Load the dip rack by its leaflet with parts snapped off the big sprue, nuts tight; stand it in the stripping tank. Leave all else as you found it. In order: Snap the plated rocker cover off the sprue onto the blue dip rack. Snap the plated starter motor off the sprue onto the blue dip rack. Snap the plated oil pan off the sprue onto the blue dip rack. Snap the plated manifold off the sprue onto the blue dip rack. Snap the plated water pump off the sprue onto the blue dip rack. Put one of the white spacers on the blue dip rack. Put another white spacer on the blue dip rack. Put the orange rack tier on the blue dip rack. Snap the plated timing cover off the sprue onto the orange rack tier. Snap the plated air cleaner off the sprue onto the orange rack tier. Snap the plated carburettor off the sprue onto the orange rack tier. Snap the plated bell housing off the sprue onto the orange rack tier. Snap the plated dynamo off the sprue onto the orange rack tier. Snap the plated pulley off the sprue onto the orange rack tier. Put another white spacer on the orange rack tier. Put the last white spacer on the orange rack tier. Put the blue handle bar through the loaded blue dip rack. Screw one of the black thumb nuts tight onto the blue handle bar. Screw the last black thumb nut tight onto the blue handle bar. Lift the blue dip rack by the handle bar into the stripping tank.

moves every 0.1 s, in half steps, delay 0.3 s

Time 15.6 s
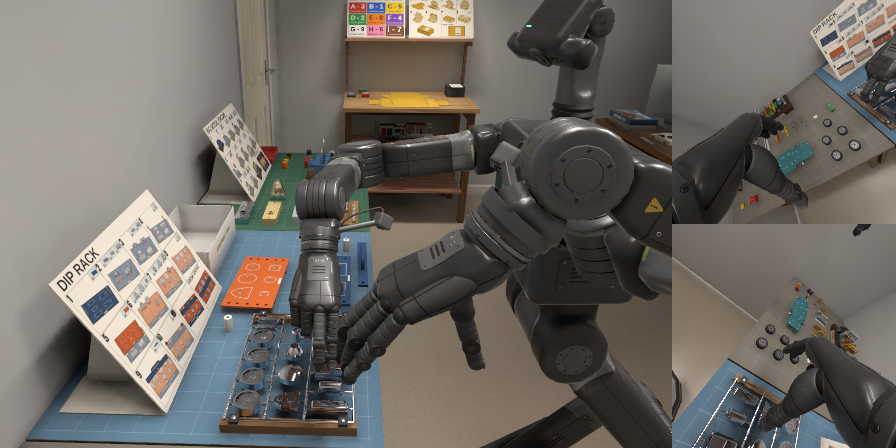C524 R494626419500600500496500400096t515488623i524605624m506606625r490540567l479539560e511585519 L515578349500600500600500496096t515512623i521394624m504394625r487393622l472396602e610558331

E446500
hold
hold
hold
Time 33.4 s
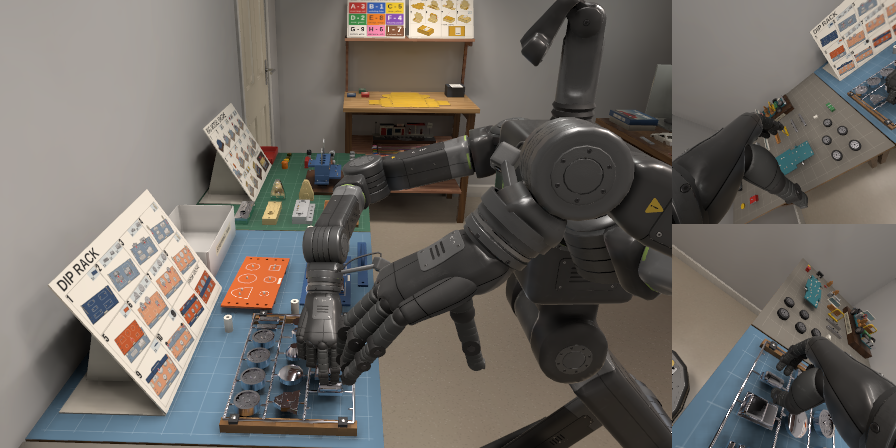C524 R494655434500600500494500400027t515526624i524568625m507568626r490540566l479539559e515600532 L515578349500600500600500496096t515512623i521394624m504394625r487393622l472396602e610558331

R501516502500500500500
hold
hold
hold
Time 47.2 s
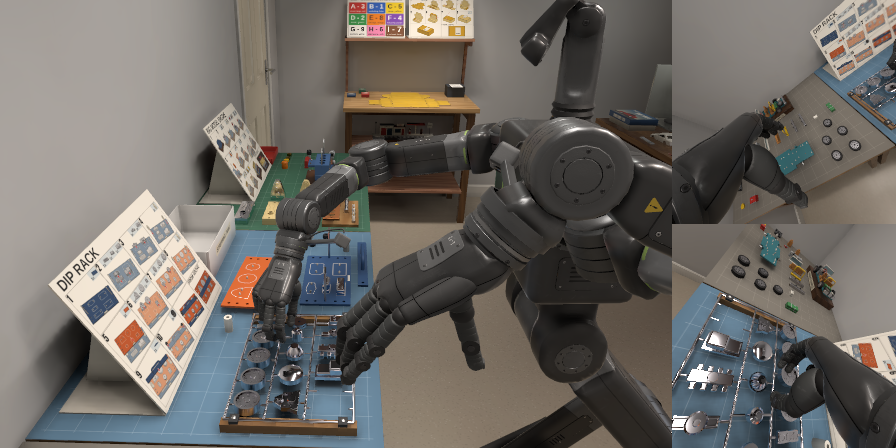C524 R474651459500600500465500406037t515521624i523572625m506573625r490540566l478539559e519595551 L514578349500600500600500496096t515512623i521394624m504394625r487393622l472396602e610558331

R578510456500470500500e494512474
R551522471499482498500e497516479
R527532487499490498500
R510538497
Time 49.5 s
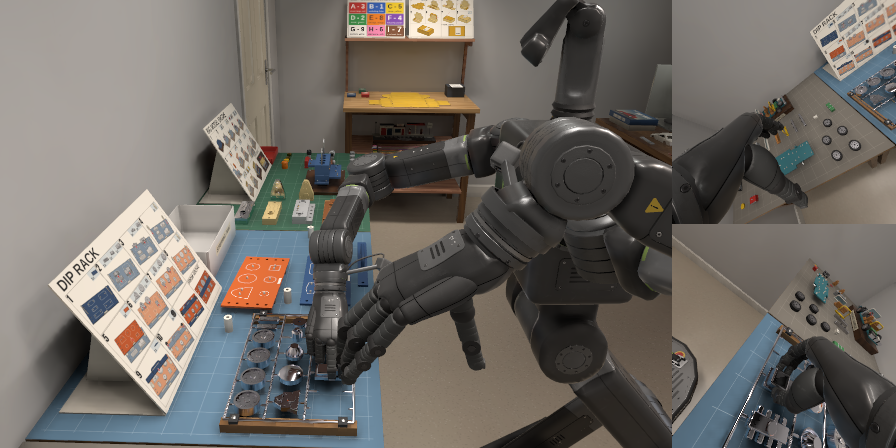C524 R498660445500600500496500400023t515528624i524566625m506566625r490540564l479539558e518602543 L515578349500600500600500496096t515512623i521394624m504394625r487393622l472396602e610558331

Rr500500497l500500498
Rr500500497l500500498
hold
Rr500501497l500501498
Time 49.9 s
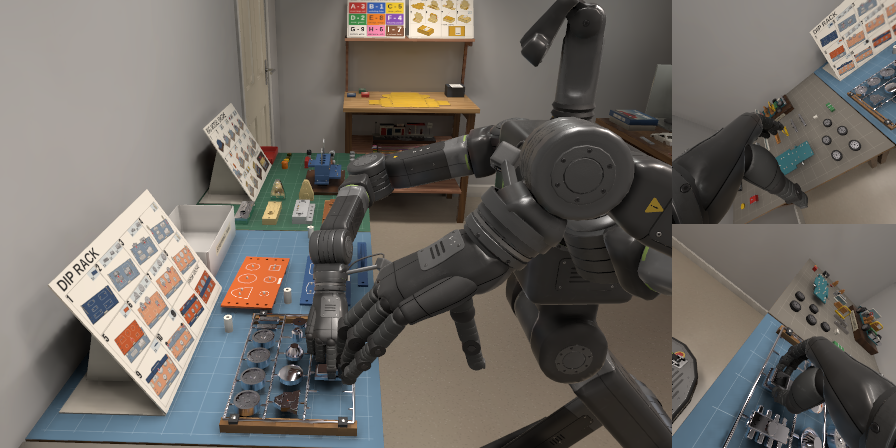C524 R498660445500600500496500400022t515528624i524565626m506565625r490540561l479540555e518602543 L515578349500600500600500496096t515512623i521394624m504394625r487393622l472396602e610558331

hold
hold
R502498504t504530488r499501499l500501498
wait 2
R502492504r500502499
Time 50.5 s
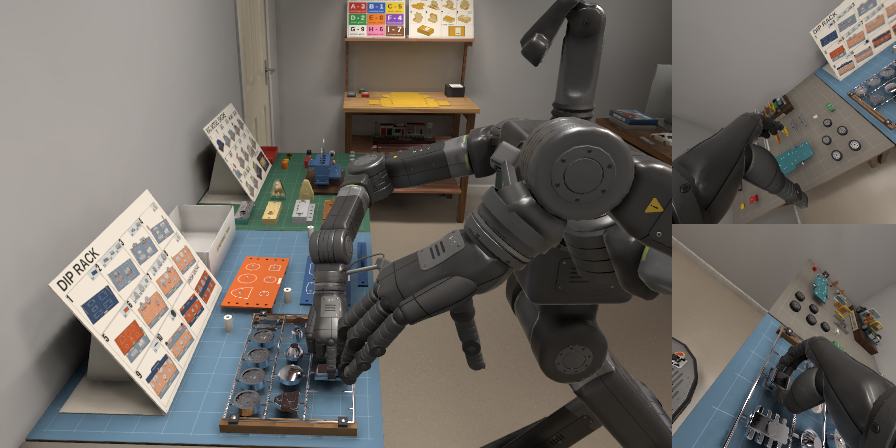C524 R498660445500600500496500400022t515528624i524565626m506565625r490541557l478541551e518602543 L515578349500600500600500496096t515512623i521394624m504394625r487393622l472396602e610558331

R502486504
R501478502
R501470502
R502476504
R501488502
hold
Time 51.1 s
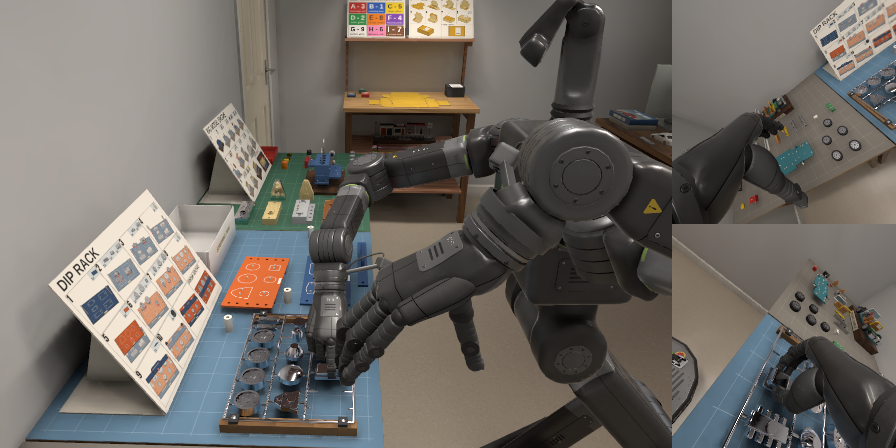C524 R498659445500600500496500400022t515528624i524565626m506565626r490543556l478542551e518601544 L514578349500600500600500496096t515512623i521394624m504394625r487393622l472396602e609558331

hold
hold
hold
R502482513500496500500t503526491i498485495m500486494
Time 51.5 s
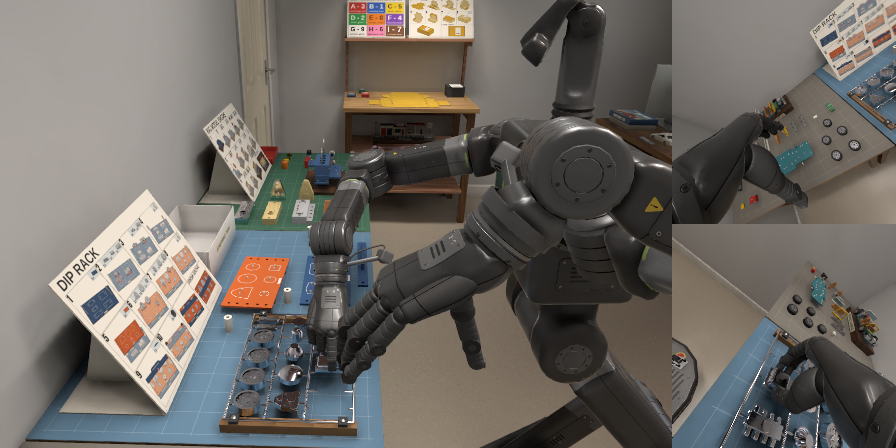C524 R498656445500600500496500400022t515528624i524565626m506565626r490543556l478542551e518599544 L515578349500600500600500496096t515512623i521394624m504394625r487393622l472396602e609558331

R501466526500490500500t502522493i498487496m500488495
R500462551500480500500t502518495i498489497m500490496
R502470574500470500500t502516496i498491497m499491497
R503476594500462500500t502514496i499492497m499492497
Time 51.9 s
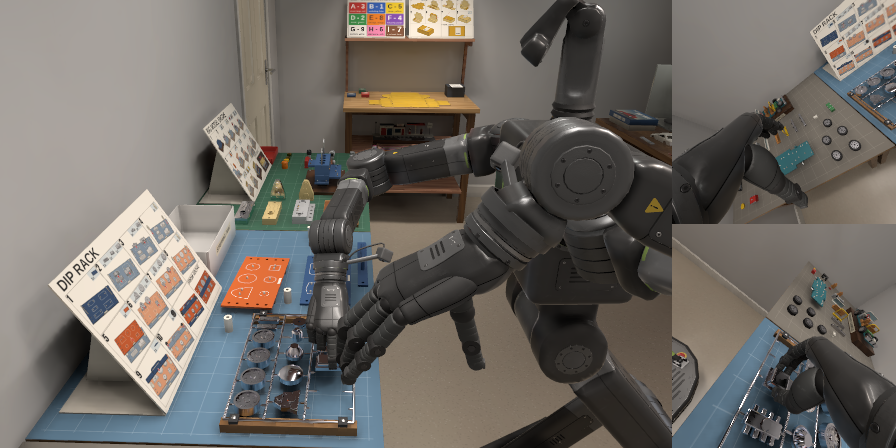C524 R498654446500600500498500400022t515528624i524565626m507565626r490543556l478542551e518599544 L515578349500600500600500496096t515512623i521394624m504394625r487393622l472396602e610558331

R504476600500458500500t502514497i499493498m499493498e525486557
R503476603501456497500t501513497m499494498e527486556
R505474602501458497500t501512497i499494498m500495498e523484549
R505476602501458497500e523486544
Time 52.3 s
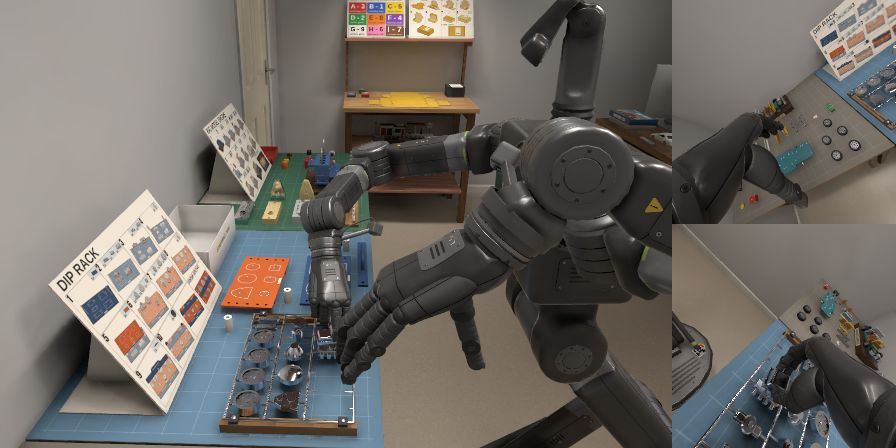C524 R498649458499600500514500401023t515527624i523565625m507565625r490543556l478542551e521597554 L515578349500600500600500496096t515512623i521394624m504394625r487393622l472396602e610558331

R503474603500458500500t501511497e524486542
R501474604500456500500e522484536
R503476603502456499500e520482533
R503476603502456499500i500495499e518480529
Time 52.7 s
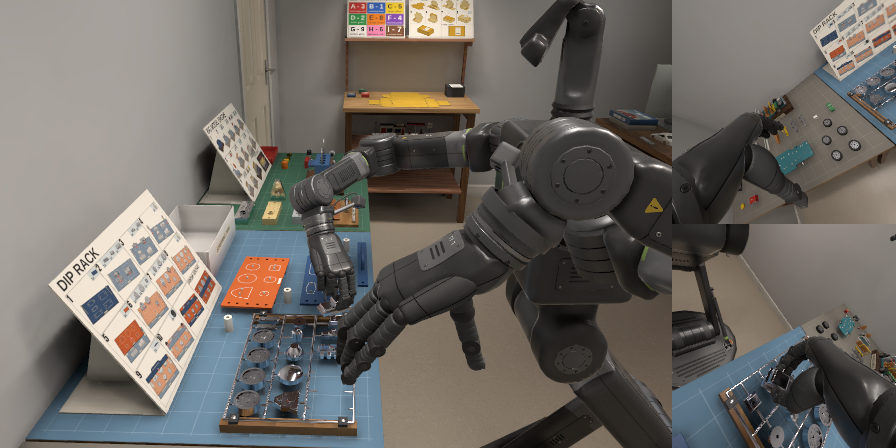C524 R499644480500600500545500411023t515527624i523565625m507565626r490543556l478542551e526594564 L515578349500600500600500496096t515512623i521394624m504394625r487393622l472396602e610558331

R503476603502458499500
R502478601502458499500
R502480601502458499500
R503492594502462499500
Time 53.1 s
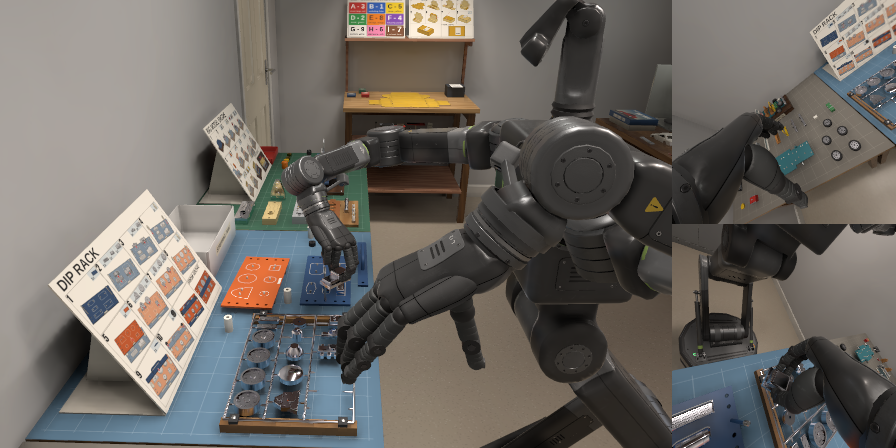C524 R499640497500600499566500425024t515526624i524565625m507565625r490543556l478542551e530591571 L515578349500600500600500496096t515512623i521394624m504394625r487393622l472396602e610558331

R503508589502464499500
R502530592502464499500e517498516
R502544597502460499500e516502515
R502552601502458499500e517494516
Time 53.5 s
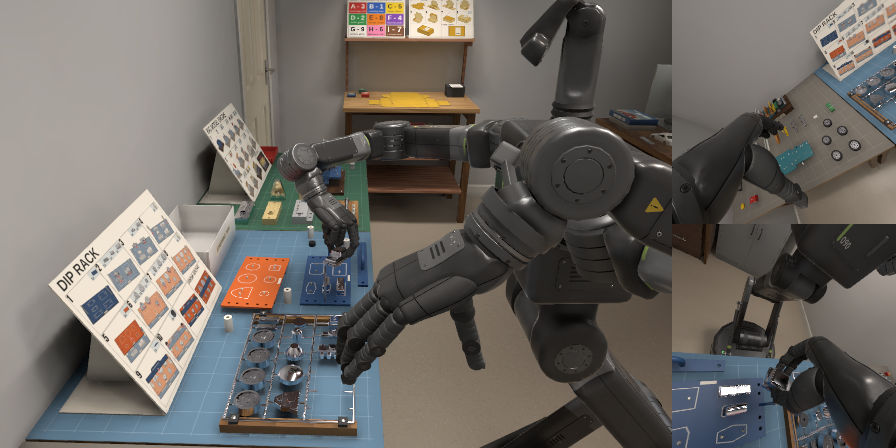C524 R500636516499600499584500445024t515527624i524565625m507565625r490543556l478542551e534588576 L515578349500600500600500496096t515512623i521394624m504394625r487393622l472396602e610558331

R504556600502458499500e517492516
R504554600502458499500e516494515
R503554594502462499500
R503550570500472500500
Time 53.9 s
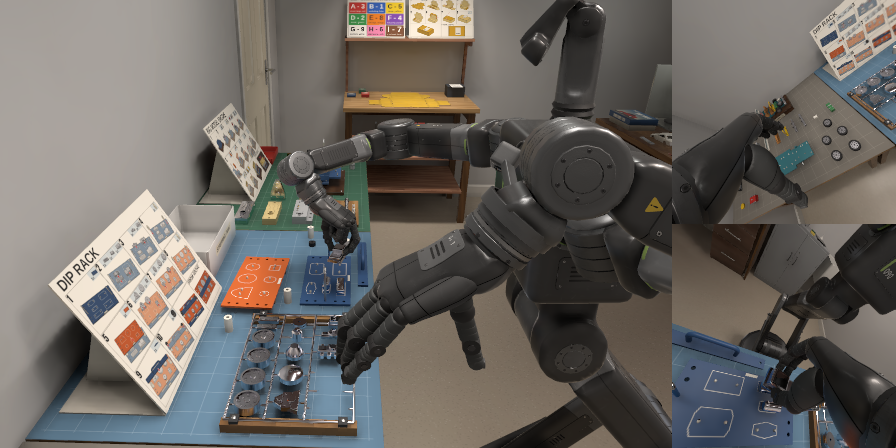C524 R500645536500600499596500472024t515527624i524565625m507565625r490543556l478542551e538588580 L515578349500600500600500496096t515512623i521394624m504394625r487393622l472396602e610558331

R502546541500482500500
R501536515
R500524504
R498512501
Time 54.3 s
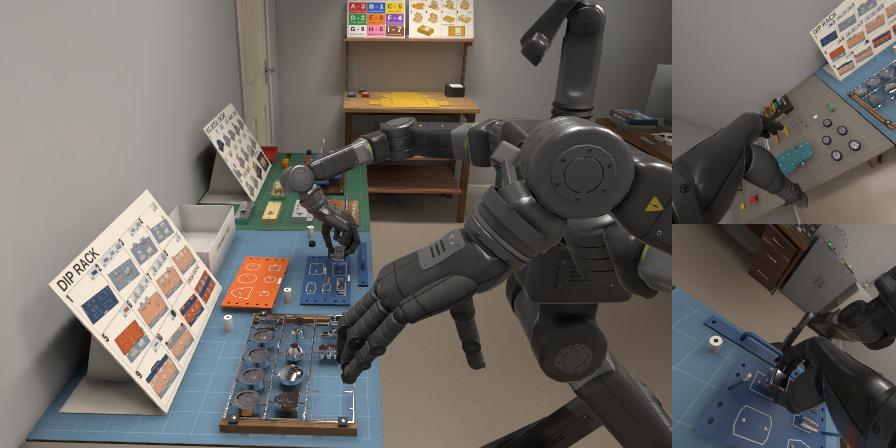C524 R501655552501600499600499494024t515527624i524565625m507565625r490543556l478542551e540589582 L515578349500600500600501496096t515512623i521394624m504394625r487393622l472396602e610558331

R498504501
R500502500501500502500
hold
hold
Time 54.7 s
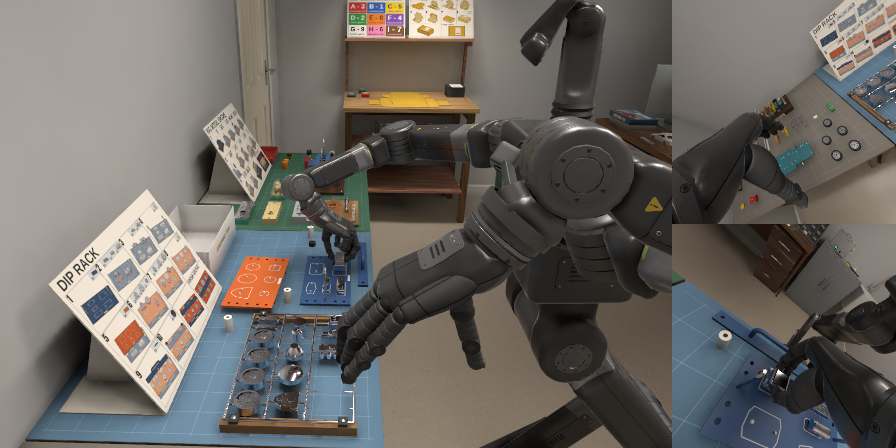C524 R500659553501600500600499496024t515527624i524565625m507565625r490543556l478542551e540591581 L515578349500600500600500496096t515512623i521394624m504394625r487393622l472396602e610558331

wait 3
R500500500
R500502500
R500506500
R500508500
R500510500
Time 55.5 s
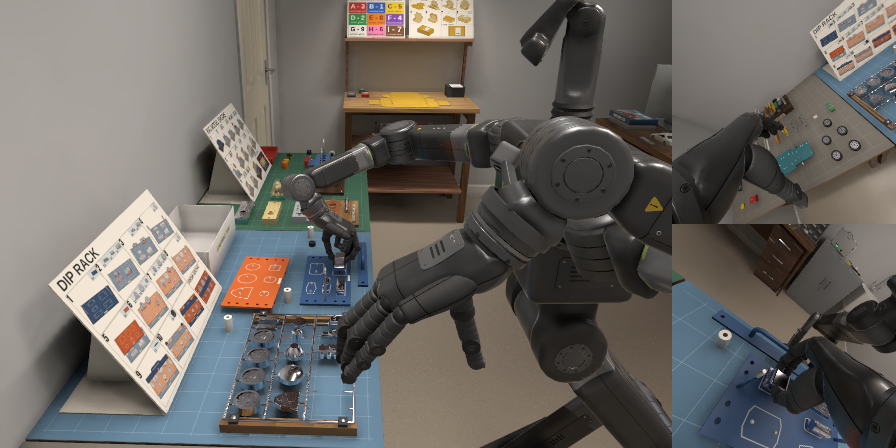C524 R500660553500600500600500496024t515527624i524565625m507565625r490543556l478542551e540591581 L515578349500600500600500496096t515512623i521394624m504394625r487393622l472396602e610558331

R501508502
R501506502
hold
hold
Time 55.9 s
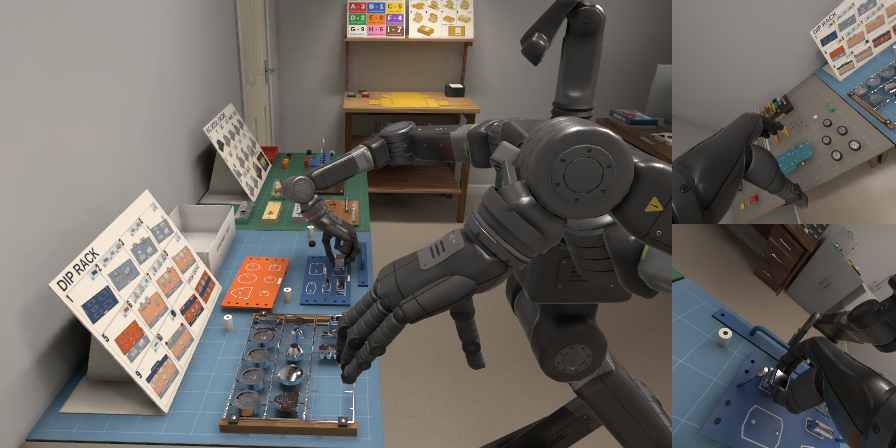C524 R501661553500600500600500496024t515527624i524565625m507565625r490543556l478542551e540591581 L515578349500600500600500496096t515512623i521394624m504394625r487393622l472396602e610558331

hold
Rt500505499i499497499m500498499
Rt500501500i500499500m500499500
Rt500499500i500501500m500501500
Rt500499500i500502500m500502500
